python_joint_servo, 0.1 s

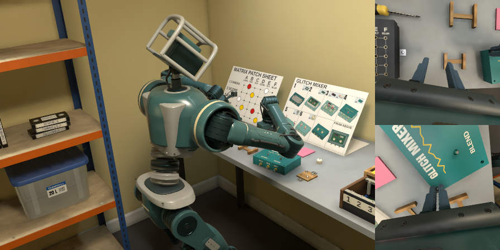R joints 63 15 -65 88 -117 104 166, 470 -29 57, 0 3 -100, -98 20 0, 7. L joints 93 54 -99 132 -120 74 73, 425 162 114, 45 -9 -89, -18 -98 0, 40. Torso joints 372. Base. Camera -654 -1226 828, 47 80 -37, 84 -53 -9
right.servo_j([1.095, 0.257, -1.128, 1.542, -2.046, 1.807, 2.891])
right.gripper.move(0.007)
left.servo_j([1.622, 0.937, -1.737, 2.297, -2.086, 1.288, 1.270])
left.gripper.move(0.040)
torso.move(0.372)
base.move(0.000, 0.000, 0.000)

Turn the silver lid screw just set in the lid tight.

right.servo_j([1.096, 0.255, -1.126, 1.541, -2.045, 1.809, 2.896])
right.gripper.move(0.000)
